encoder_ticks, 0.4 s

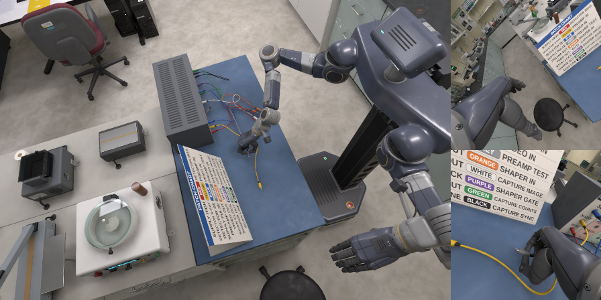R joints 41 81 -105 105 39 -61 97, 520 -96 890, 5 25 -97, 98 -19 0, 0, tips 17 35 106, 19 56 107, 6 45 63, -10 42 56, -22 42 51. L joints 81 98 -30 86 90 -113 9, 377 432 1260, 0 0 -100, -100 0 0, 96, tips 15 12 123, 21 -106 124, 4 -106 125, -13 -107 122, -28 -104 102. Torso joints 565. Base. Camera 639 438 1994, -2 -47 -88, -96 26 -12
2510,2975,852,3238,2492,1357,3148,0,17,35,106,19,56,107,6,45,63,-10,42,56,-22,42,51,2970,3165,1704,3030,3069,759,2146,96,15,12,123,21,-106,124,4,-106,125,-13,-107,122,-28,-104,102,565,0,0,2048

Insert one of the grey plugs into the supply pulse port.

2399,2978,882,3228,2514,1333,3140,0,20,52,96,22,41,98,6,45,63,-10,42,56,-22,42,50,2971,3163,1704,3032,3069,759,2146,96,15,12,123,21,-106,124,4,-106,125,-13,-107,122,-28,-104,102,566,0,0,2048
